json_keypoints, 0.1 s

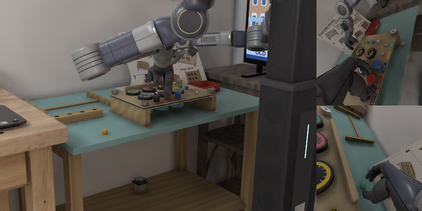R 646 -106 44, 0 0 -100, 77 64 0, 31, tips 15 24 124, 24 69 125, 6 70 126, -10 40 66, -21 39 59. L 385 46 99, 0 0 -100, -76 65 0, 36, tips 15 -21 124, 24 -72 125, 6 -72 125, -10 -41 61, -22 -39 56. Base. Camera -841 1024 500, 76 -58 -27, -61 -80 1
{"right": {"points": [646.7, -106.7, 164.3, 626.8, -122.7, 44.4, 666.0, -90.3, 44.3], "thumb": [15.0, 23.6, 124.3], "index": [24.2, 69.5, 125.3], "middle": [6.5, 69.5, 125.6], "ring": [-9.7, 40.2, 65.7], "little": [-21.3, 39.2, 59.4]}, "left": {"points": [386.0, 46.0, 218.6, 364.1, 63.8, 98.7, 406.7, 27.7, 98.5], "thumb": [14.7, -21.4, 124.4], "index": [23.6, -72.1, 125.3], "middle": [5.8, -72.4, 125.4], "ring": [-10.1, -40.9, 60.7], "little": [-21.9, -39.1, 55.6]}, "base": [0.0, 0.0, 0.000]}

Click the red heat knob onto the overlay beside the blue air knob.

{"right": {"points": [646.6, -106.6, 164.4, 626.7, -122.6, 44.4, 666.0, -90.2, 44.3], "thumb": [15.2, 24.0, 124.3], "middle": [6.5, 69.6, 125.6], "ring": [-9.8, 40.5, 65.5], "little": [-21.1, 39.2, 59.5]}, "left": {"points": [386.0, 45.5, 225.1, 364.2, 63.5, 105.2, 407.1, 27.0, 105.1], "thumb": [14.8, -21.2, 124.4], "index": [23.6, -71.9, 125.2], "middle": [5.8, -73.0, 125.3], "ring": [-10.1, -40.2, 65.3], "little": [-20.9, -39.1, 59.6]}}
